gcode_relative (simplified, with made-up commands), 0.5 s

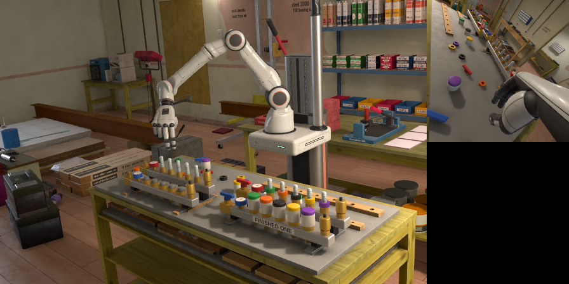R 550 -275 131, 1 0 -100, 75 66 1, 24, tips 21 45 176, 34 90 178, 9 89 178, -14 57 94, -31 56 84. Base. Camera 1916 1473 742, -66 -70 -27, -71 70 -8

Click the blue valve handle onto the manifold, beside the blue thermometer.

G91 G1 X-99.1 Y38.0 Z-39.1 A-0.2 B0.0 C7.1 S24.7
